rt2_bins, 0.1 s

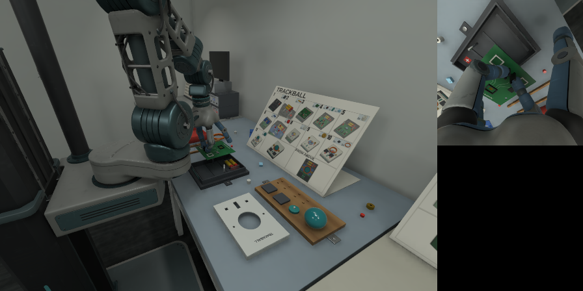R 347 38 898, 5 2 -100, -3 100 2, 12, tips 0 -16 156, 99 0 156, 0 15 157, -99 0 156. Base. Camera 118 -572 1224, 37 81 -45, 90 -43 -2

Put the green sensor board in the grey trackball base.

0 122 120 126 128 127 127 255 128 128 128 128 128 128 128 128 128 128 128 128 128 128 128
